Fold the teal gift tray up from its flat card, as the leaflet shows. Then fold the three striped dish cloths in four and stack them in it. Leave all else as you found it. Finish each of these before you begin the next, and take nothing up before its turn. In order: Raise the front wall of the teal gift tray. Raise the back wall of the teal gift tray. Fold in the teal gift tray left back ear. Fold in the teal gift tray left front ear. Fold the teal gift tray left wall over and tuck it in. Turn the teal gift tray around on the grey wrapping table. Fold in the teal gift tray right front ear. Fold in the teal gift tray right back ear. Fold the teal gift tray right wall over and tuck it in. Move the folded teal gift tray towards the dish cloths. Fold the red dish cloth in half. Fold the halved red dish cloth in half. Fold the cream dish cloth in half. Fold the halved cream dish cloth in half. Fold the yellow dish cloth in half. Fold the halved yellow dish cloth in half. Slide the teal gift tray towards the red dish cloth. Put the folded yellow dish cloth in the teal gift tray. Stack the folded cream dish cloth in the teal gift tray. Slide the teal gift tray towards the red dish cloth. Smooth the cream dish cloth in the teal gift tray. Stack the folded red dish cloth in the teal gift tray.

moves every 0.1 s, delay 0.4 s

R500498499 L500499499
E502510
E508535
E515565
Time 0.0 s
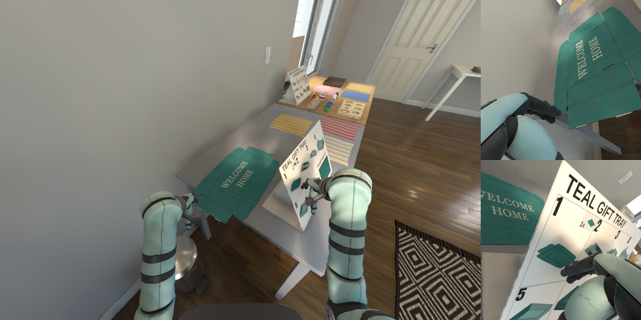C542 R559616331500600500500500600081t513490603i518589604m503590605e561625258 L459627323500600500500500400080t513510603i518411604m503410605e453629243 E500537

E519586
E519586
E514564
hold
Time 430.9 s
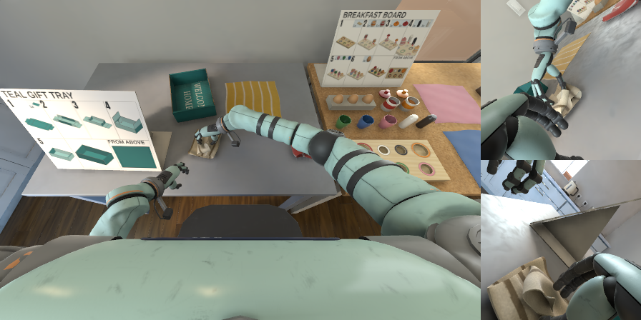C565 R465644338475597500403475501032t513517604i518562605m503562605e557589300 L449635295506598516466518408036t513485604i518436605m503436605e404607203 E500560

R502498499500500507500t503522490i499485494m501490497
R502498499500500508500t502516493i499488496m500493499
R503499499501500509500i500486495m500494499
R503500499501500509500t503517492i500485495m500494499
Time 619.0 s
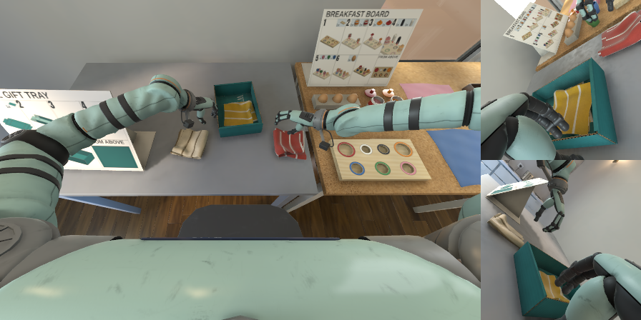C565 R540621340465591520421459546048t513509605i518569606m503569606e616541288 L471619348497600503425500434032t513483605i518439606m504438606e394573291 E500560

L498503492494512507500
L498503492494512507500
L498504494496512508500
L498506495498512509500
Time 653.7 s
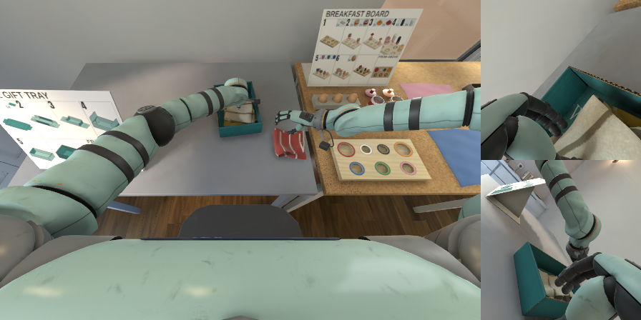C565 R540621340464591520421459546048t513509605i518569606m503569606e616541288 L498637388499599514507514401039t513487605i517435605m503435605e450576306 E500560

L497483497502502500500
L490485488501505500500
L483487478501509499500
L480489473501511499500e454497495
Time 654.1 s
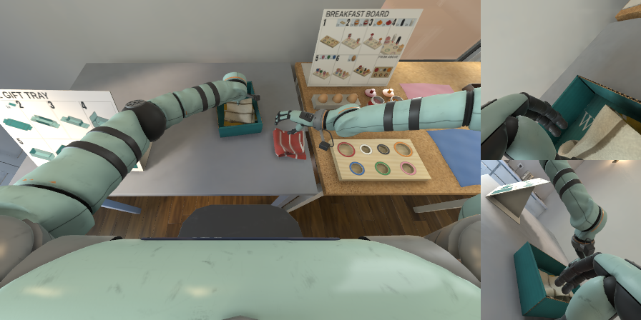C565 R540621340464591520421459546048t513509605i518569606m503569606e616541288 L498630388499599516504516401039t513487605i517435605m503435605e445574308 E500560

L480489472501512499500
L480489473501512500500
L480489473501511500500
L480490473500511499500
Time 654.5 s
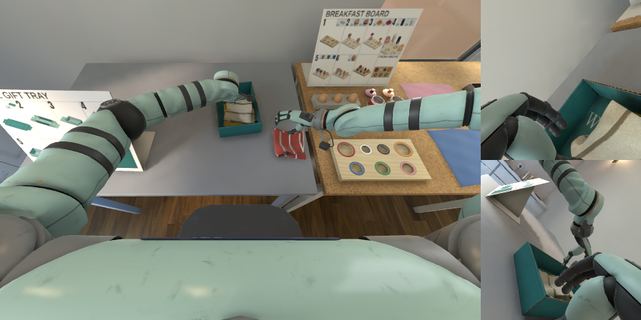C565 R540621340464591520421459546048t513509605i518569606m503569606e616541288 L493624382501598519494519402039t513487605i517435605m503435605e432573308 E500560

L481489473500512499500
L480489473501512500500
L480489474501511500500
L480489474500511500500e469483484
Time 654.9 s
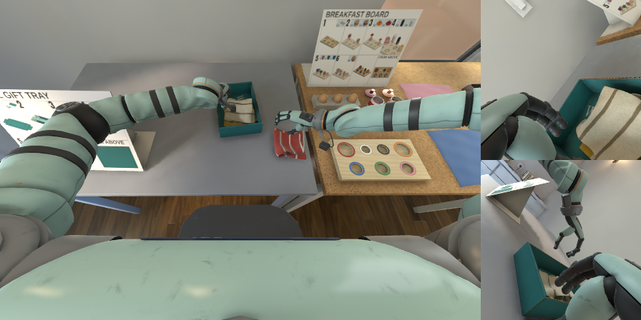C565 R540621340464591520421459546048t513509605i518569606m503569606e616541288 L484619369506598521475522406039t513487605i517435605m503435605e410570302 E500560

L482490475500511499500e472482484
L489494484500507499500
hold
L500499499
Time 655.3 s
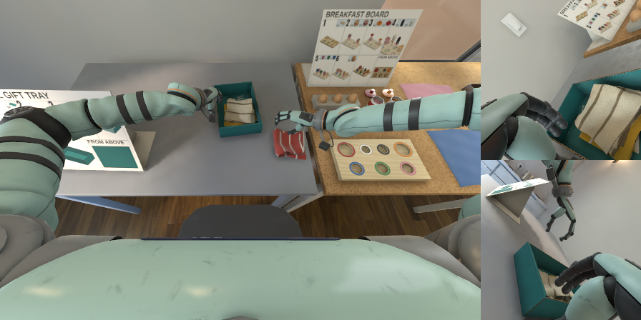C565 R540621340464591520421459546048t513509605i518569606m503569606e616541288 L476615359509597522461524411039t513487605i517435605m503435605e399567297 E500560

hold
hold
hold
L509502498499495501500t500494500i500504501m500505500
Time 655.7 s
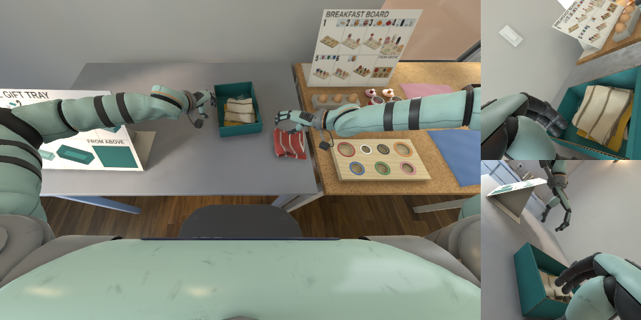C565 R540621340465591520421459546048t513509605i518569606m503569606e617541288 L473613354511597521454524414039t513487605i517435605m503435605e391562292 E500560

L519506498497489501500
L523507498497486501500i500505500
L524507498497486501500t500495499
L524506497497487501500t500499500
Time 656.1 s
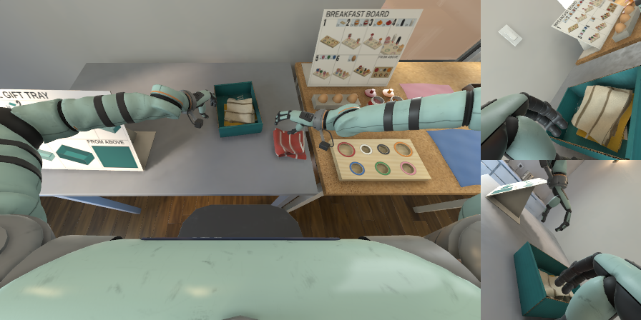C565 R540621340465591520421459546048t513509605i518569606m503569606e617541288 L473613354511597521455524414039t513486605i517435605m503435605e391562292 E500560

L523506497497486501500
L522506497498486501500
L522507498498487501500t500501500e535511510
L521511500497488501500
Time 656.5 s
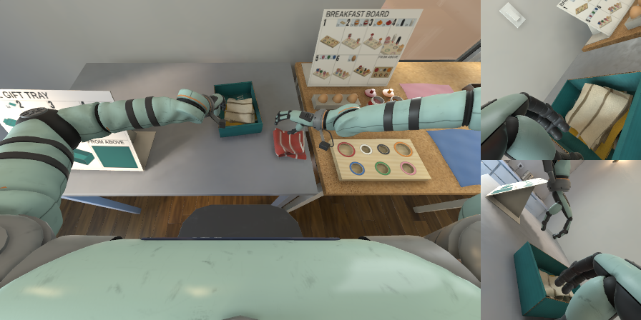C565 R540621340465591520421459546048t513509605i518569606m503569606e616541288 L484618353505598517476518405027t513479604i517440605m503440605e405571300 E500560

L519516501497489501500
L519518500497489500500
L517518500497489500500
L509519500
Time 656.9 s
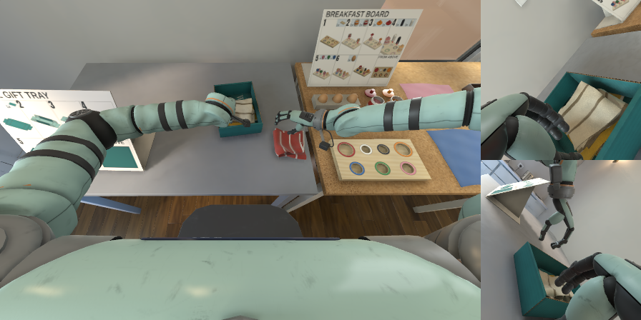C565 R540621340465591520421459546048t513509605i518569606m503569606e616541288 L493621353501599514493514401028t513481605i517440605m503440605e416576303 E500560

L502519499
L499519498
L498518499e503504498
L499510499
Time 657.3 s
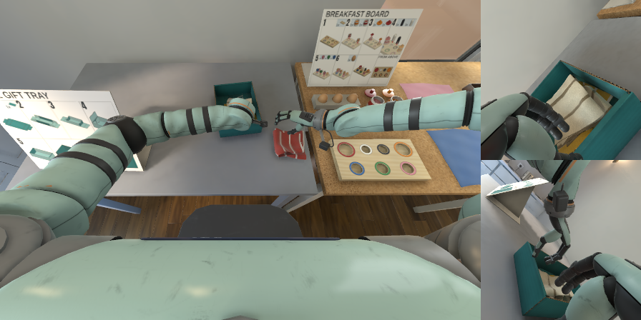C565 R540621340465591520421459546048t513509605i518569606m503569606e616541288 L501630353499600508509508401028t513481604i517440605m503440605e431581304 E500560

hold
hold
hold
Lt500497500i500502500m500503500
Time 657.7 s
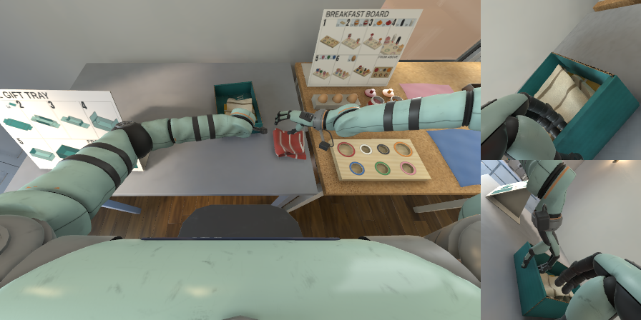C565 R540621340465591520421459546048t513509605i518569606m503569606e616541288 L501639353499600509509509401028t513481604i517440605m503440605e433585302 E500560

L499499499t500495500i500505500m500505500
Lt500495500m500505500
Lt500495500i500505500m500505500
Lt500496500i500505500m500505500
Lt500496500i500505500m500505500
Lt500496500i500505500m500505500
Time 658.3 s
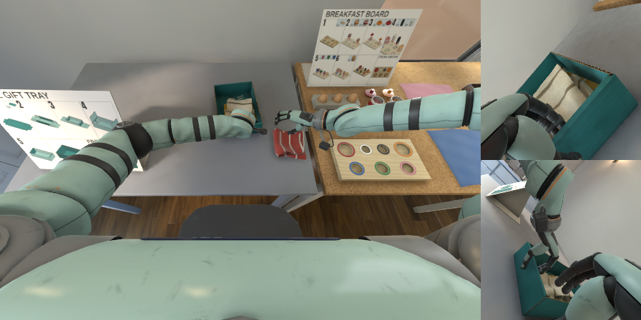C565 R540621340465591520421459546048t513509605i518569606m503569606e616541288 L501639353499600509509509401022t513478605i517443605m504443605e433585302 E500560

Lt500496500i500505500m500505500
L499498499500499500500t500495500i500505500m500505500
Lt499500500i500501500
Lt501491497i500506498m500503498
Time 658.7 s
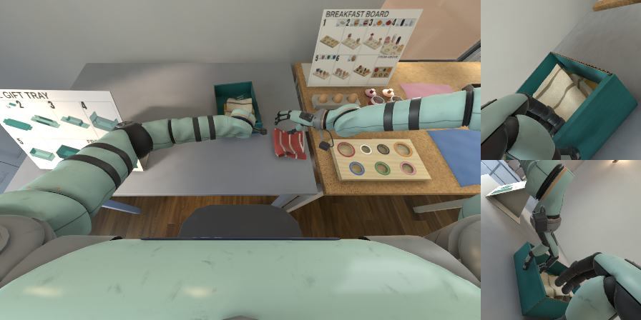C565 R540621340464591520421459546048t513509605i518569606m503569606e616541288 L501639353499600509509509401012t513474605i517448605m504449605e433585302 E500560

Lt502482493i499511495m500505497
Lt503475489i499515493m500507496
Lm501508496
Li500515493
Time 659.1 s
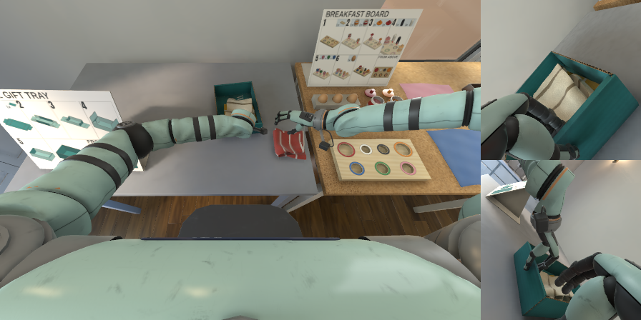C565 R540621340464591520421459546048t513509605i518569606m503569606e616541288 L501639353499600509510509401007t513472605i518452606m503453606e433585302 E500560

Lm501509496
hold
hold
hold
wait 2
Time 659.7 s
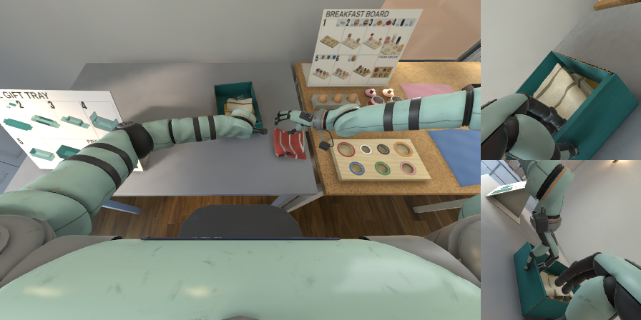C565 R540621340464591520421459546048t513509605i518569606m503569606e616541288 L501639353499600509510509401004t515470604i522454605m504453605e433585302 E500560

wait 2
L498498495500501499500
L496498491500502499500
L495498489500503500500t502476489i494515493
L495499488500503500500
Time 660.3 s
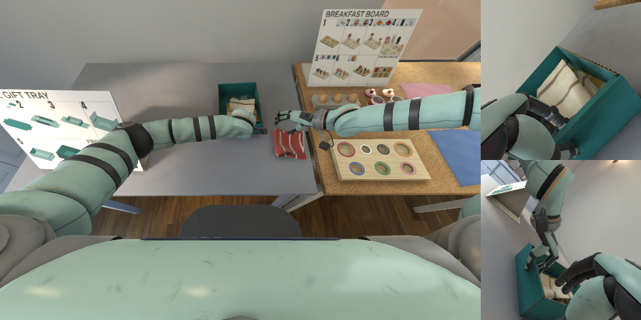C565 R540621340464591520421459546048t513509605i518569606m503569606e616541288 L501639353499600509510509401004t515470604i523454605m504453606e433585302 E500560

L494499486500503499500
L492499484500503499500
L491499482500504500500
L491499482500504500500e486499497
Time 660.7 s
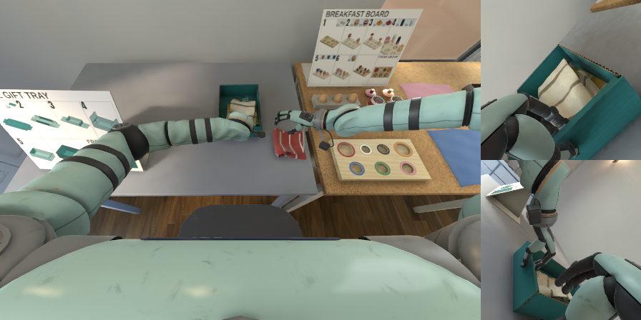C565 R540621340464591520421459546048t513509605i518569606m503569606e616541288 L500639350499600509507509401004t514470604i521454605m504453606e431586301 E500560

L492498483500504500500
L491498483500504500500
L491499482500504500500
L492499482500503500500
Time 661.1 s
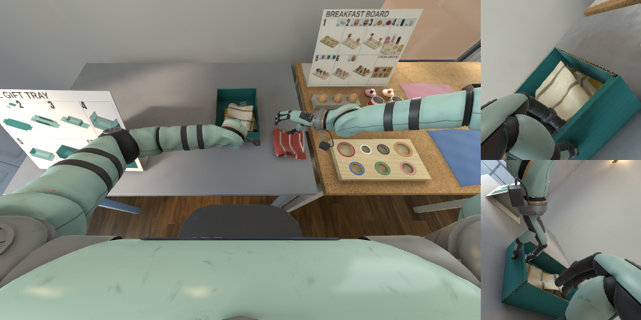C565 R540621340464591520421459546048t513509605i518569606m503569606e616541288 L497639343500600509501509400004t514470604i519453605m504453606e425587299 E500560

L491498482500503500500
L490498481499503500500
L490499481499503500500e488498496
L490499480500503500500
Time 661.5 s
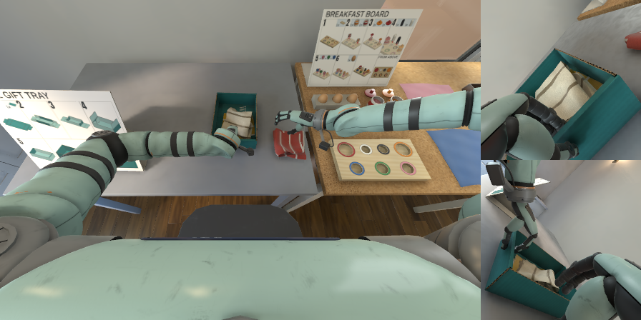C565 R540621340464591520421459546048t513509605i518569606m503569606e616541288 L493639335501600509495509401004t514470604i519453605m504453606e417588297 E500560

L491499480500503500500
L491499481500503500500
L493499483
L496499486500501500500
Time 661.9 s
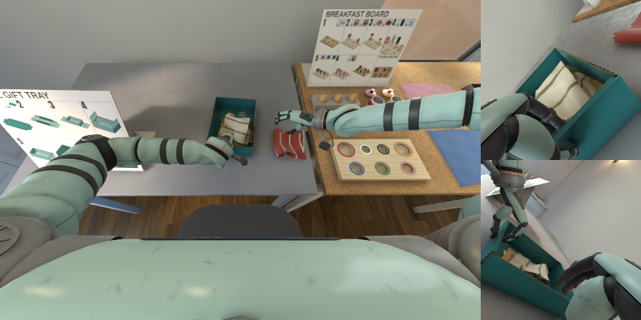C565 R540621340464591520421459546048t513509605i518569606m503569606e616541288 L489639326502600509490509401004t514470604i519453605m504453606e411588294 E500560

L498498488500501500500
L498498488e497500499
L498499492500501500500e498498500
hold
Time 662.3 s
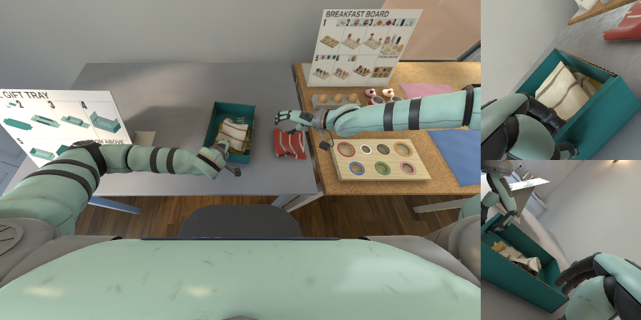C565 R540621340465591520421459546048t513509605i518569606m503569606e616541288 L486639320502600509487509401004t514470604i519453605m504453606e408589291 E500560

hold
hold
hold
Lt502488496i499508497m500505498
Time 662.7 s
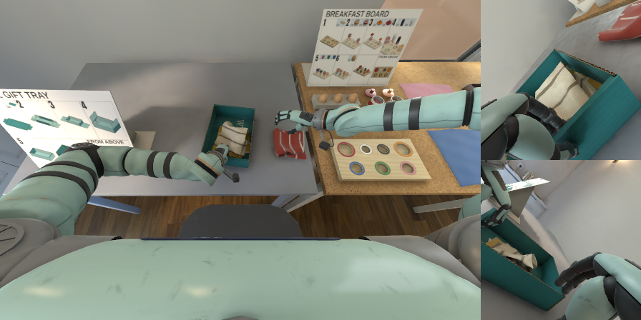C565 R540621340465591520421459546048t513509605i518569606m503569606e616541288 L486639316502600509485509402004t514470604i519453605m504453606e406589290 E500560

Lt500499500i500501500m500501500
Lt500501500i500499500m500499500
Lt500501500i500498500m500498500
Lt500501499i500498499m500498499
Lt500502500i500497500m500497500
Lt500506500i500494500m500493500
Lt499506500i499494500
Lt499503500
hold
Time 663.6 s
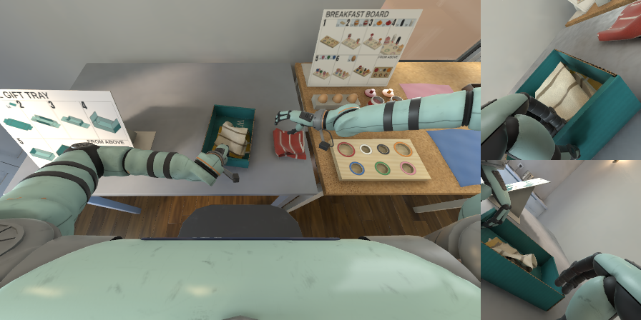C565 R540621340465591520421459546048t513509605i518569606m503569606e616541288 L486639316502600509485509401009t514473604i519451605m504451606e406589290 E500560

Lm499500499
hold
hold
hold
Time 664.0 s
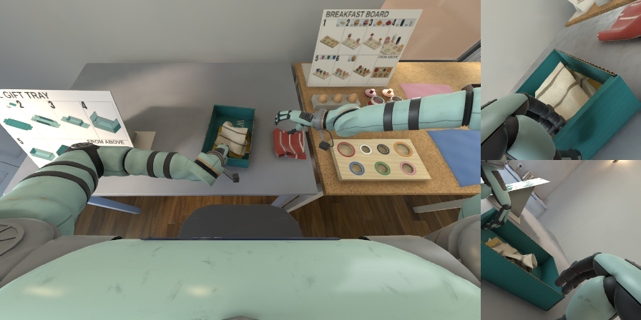C565 R540621340465591520421459546048t513509605i518569606m503569606e616541288 L486639316502600509485509401020t513478605i518445605m504444606e406589290 E500560

L499493499
L499483499500500501500
L500476500500501501500
L500475501
L500480500
L500490499e501494505
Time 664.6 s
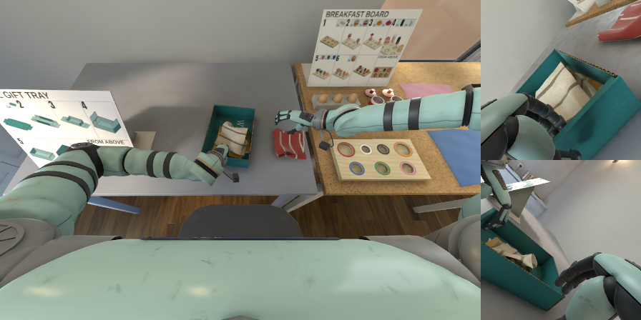C565 R540621340465591520421459546048t513509605i518569606m503569606e616541288 L486637316502600509485509401020t513477605i518444605m503445605e406588290 E500560

Le501496504
hold
hold
L503501516500503500500t500496500i500504500m500504500
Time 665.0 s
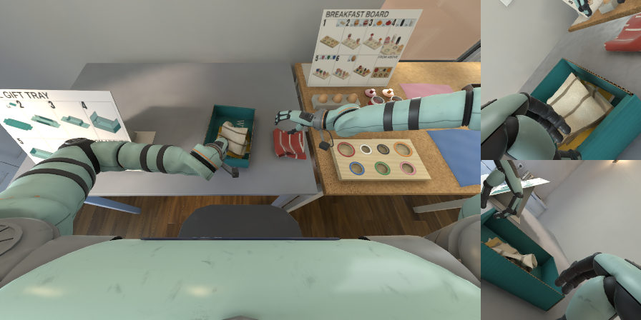C565 R540621340465591520421459546048t513509605i518569606m503569606e616541288 L486628317501600509484509402020t513477605i518444605m503445605e406586292 E500560

L507504532500505500500t500493499i500503500m500501500
L509504537500506500500t500498500i500501500m500501500
L509504535500506500500t500497499i500502500m500501500
L506508526500505499500t501490497i499507498m500504499
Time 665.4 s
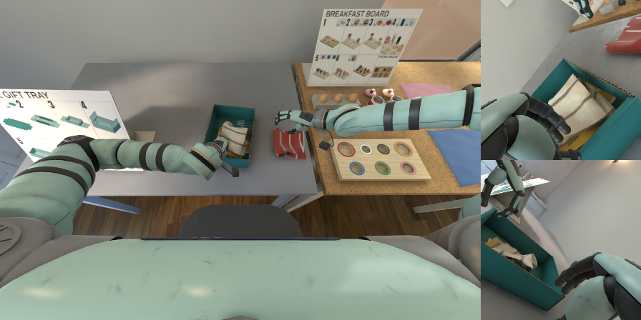C565 R540621340465591520421459546048t513509605i518569606m503569606e616541288 L486628317501600508484509402020t513477605i518444605m503445605e407584294 E500560

L503512515500504499500t500499500i500501500m501500500e503497503
L501513510501503500500t501492497i500505498m500502499e503499502
L501513509501503500500t499505502i500497501m500500501
L501513505i500498501
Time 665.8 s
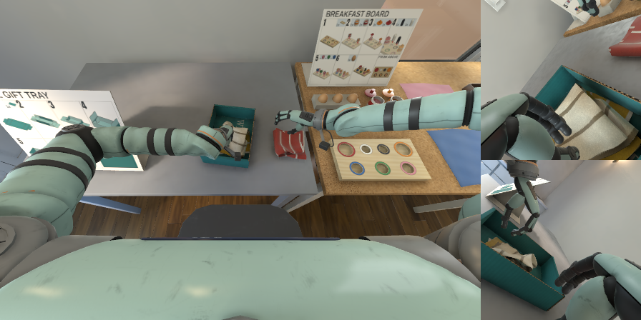C565 R540621340465591520421459546048t513509605i518569606m503569606e616541288 L490631333501600508475508403012t513472604i518448605m503447605e409580297 E500560

L500513501500501499500
L499513499
L499511499
L500506499
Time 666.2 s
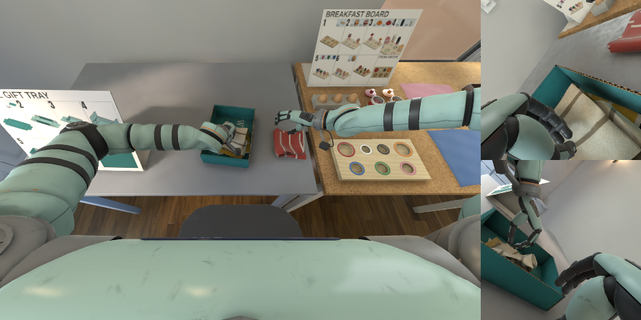C565 R540621340465591520421459546048t513509605i518569606m503569606e616541288 L491638338502600508471508405006t513468603i517450604m503449605e411581298 E500560

hold
L499499499
hold
hold
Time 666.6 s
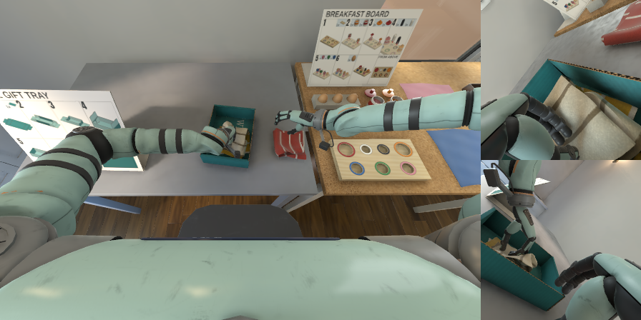C565 R540621340465591520421459546048t513509605i518569606m503569606e616541288 L491644338502600508470508405011t512472605i518448605m503448605e412584297 E500560

L500499499
L500500499
L499501499
L499501499
L499501499
L500501499
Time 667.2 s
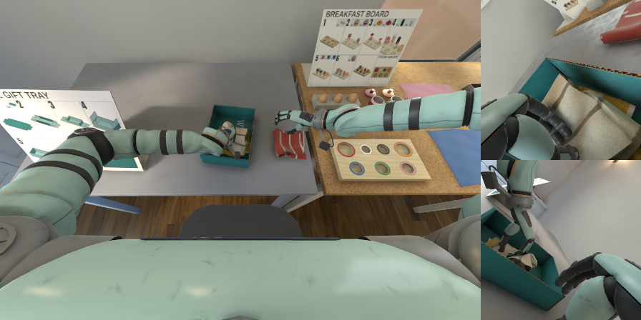C565 R540621340465591520421459546048t513509605i518569606m503569606e616541288 L491644338502600508470508405011t512472605i518448605m503448605e412584297 E500560

L500501499t500501500
L499501499
L499501499
L499502500t501502500
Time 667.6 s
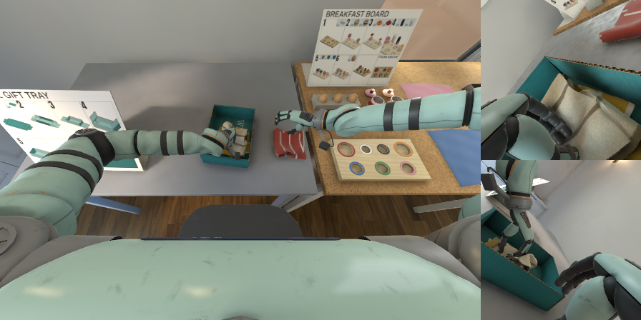C565 R540621340465591520421459546048t513509605i518569606m503569606e616541288 L491645338502600508470508405011t512472605i518448605m503448605e412584296 E500560

hold
L499498499
hold
hold
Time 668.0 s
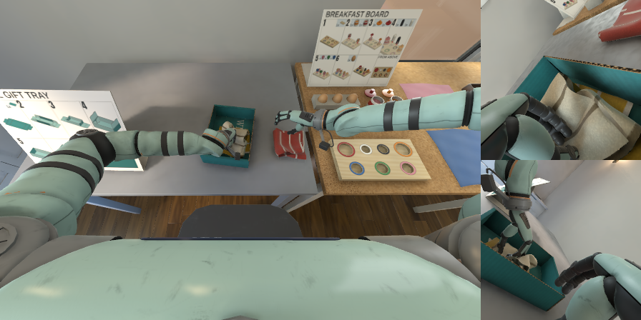C565 R540621340465591520421459546048t513509605i518569606m503569606e616541288 L491646338502600508470508405011t512472604i518448605m503448605e412585296 E500560

hold
hold
Lt500502501
L500499500501500500500t500505501i500498500m500497500
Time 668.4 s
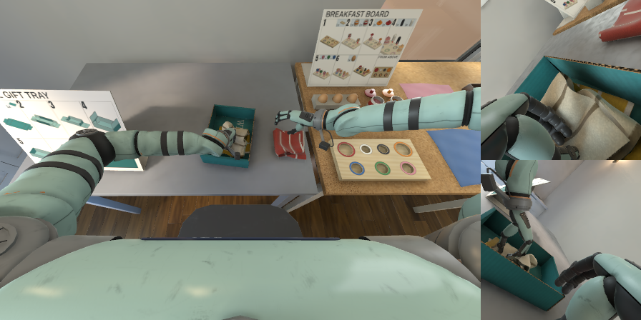C565 R540621340465591520421459546048t513509605i518569606m503569606e616541288 L491645338502600508470508405011t513473604i518448605m503448605e412584296 E500560

L500500500502500499500
L500500500503500499500t500508500i500495500m500496500
L500499501504500499500t500508500i500496500m500497500
L500499501503500499500t500509500i500495500m500496500
L500499501t500509500i500495500
L500500501t501510500i500495500m500495500
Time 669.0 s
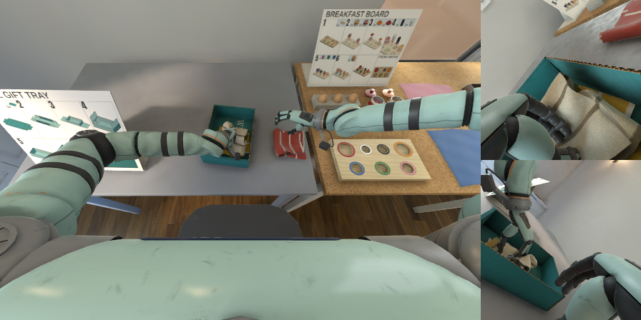C565 R540621340465591520421459546048t513509605i518569606m503569606e616541288 L491645339503599510470510405015t513475605i518447605m503446605e412585296 E500560

L500500501t501509500
L500499501t501510500i500496500m500495500
L500499502t501509500i500497500
L500499502t501510500i500495500m500495500
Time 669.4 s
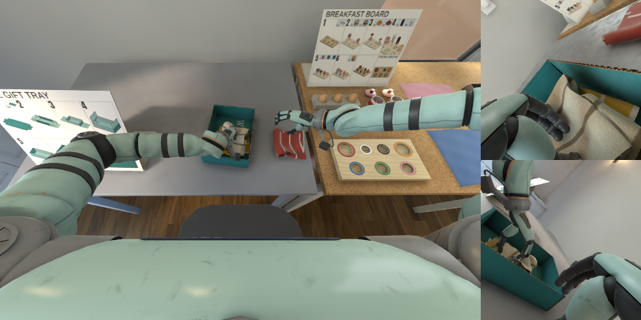C565 R540621340465591520421459546048t513509605i518569606m503569606e616541288 L491645340504599513470514405026t512481604i518442605m503442605e412586295 E500560

L500499501t500509500m500497500
L500500501t500510500i500495500m500496500
L500500501
L500499501t500509500i500495500m500495500
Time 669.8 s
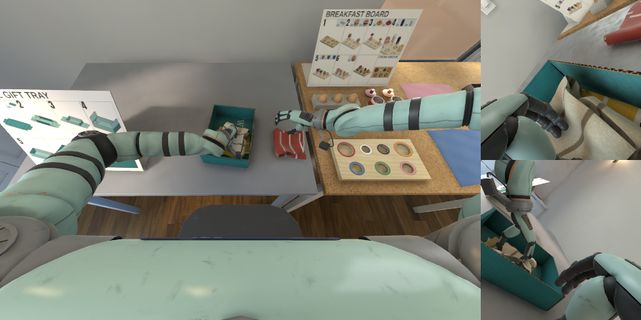C565 R540621340465591520421459546048t513509605i518569606m503569606e616541288 L492645341504599513470513405039t513488604i518437605m503436605e412585296 E500560

L500499501
L500499502t500508500i500495500m500495500
hold
L500500501t500508500i500495500m500495500
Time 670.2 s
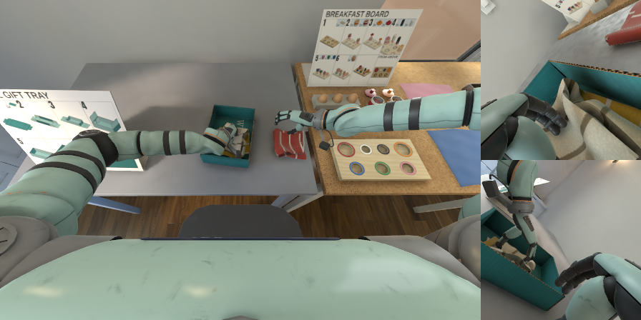C565 R540621340465591520421459546048t513509605i518569606m503569606e616541288 L492645342504599513470513405048t513494604i518432605m503433605e413585296 E500560

L500500502
L500499502t500508499i500495500m500494499
L500499501m500494500
L500500501t500508499i500495500m501492500
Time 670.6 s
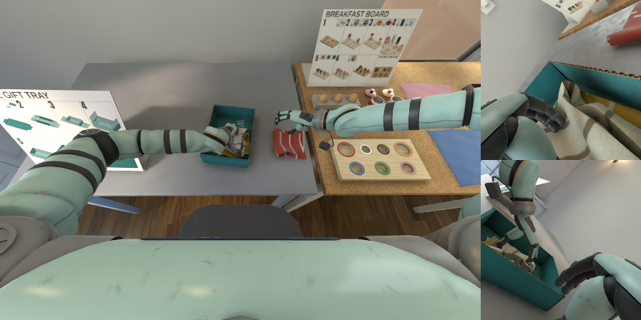C565 R540621340465591520421459546048t513509605i518569606m503569606e616541288 L493645343504599513470513405058t513498604i518428605m503428605e413585297 E500560

L500499501t500506499m501493500
L500499501t500507499i500495500m500494500
L500499501i500497500
L500499501t500504499m499500500
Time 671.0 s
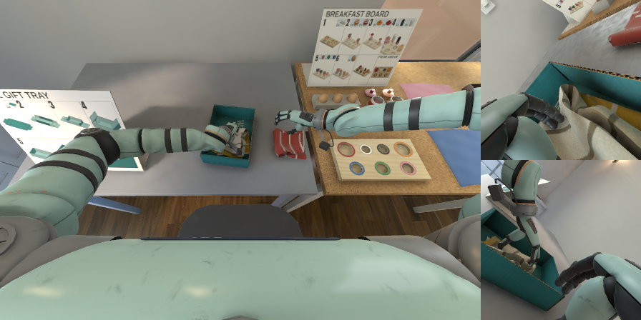C565 R540621340465591520421459546048t513509605i518569606m503569606e616541288 L493644344504599513470513405068t513503604i518423605m503422605e414585297 E500560

Lt500501500m500502500
Lt500494502i500503501
Lt500486503i500507501m500503500
Lt500481502i500510501m500504500
